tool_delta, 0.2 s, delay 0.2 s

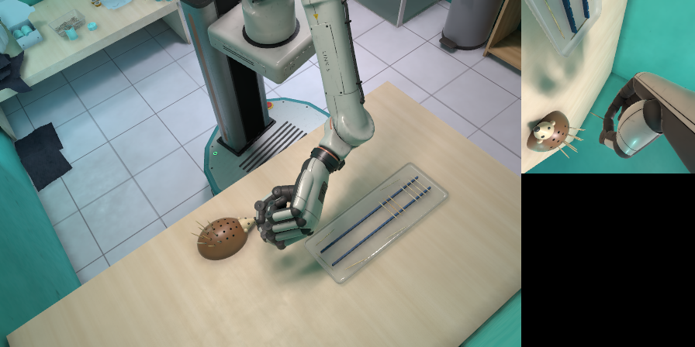R -106 829 408, -94 30 -14, 18 9 -98, 0, tips 25 59 154, 27 73 155, 9 62 100, -14 58 89, -30 56 80. Base. Camera 954, -9 83 55, 99 11 0

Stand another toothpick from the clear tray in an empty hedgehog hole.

R489498553488473482501t500503499i500498499m500500500r500500500l500500499 B500500500
